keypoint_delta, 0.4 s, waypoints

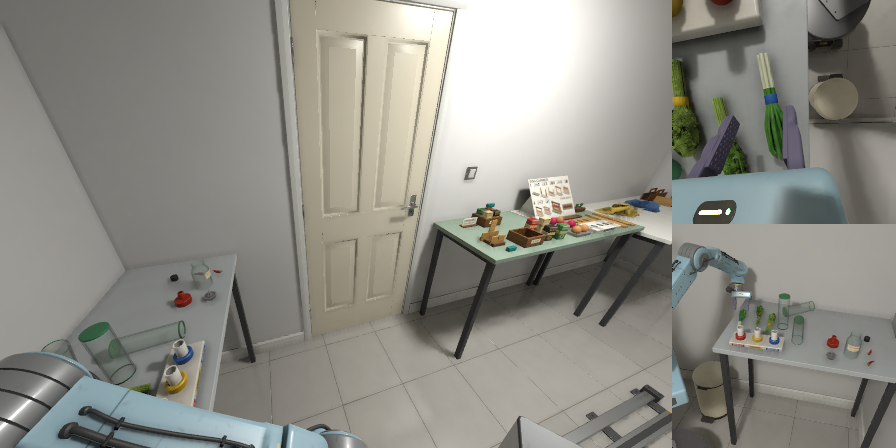R -542 600 157, 47 85 22, 42 1 -91, 54. Base. Camera 1541, 0 43 90, 100 0 0

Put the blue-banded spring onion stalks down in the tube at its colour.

R490537492497500502500500504 B500500500
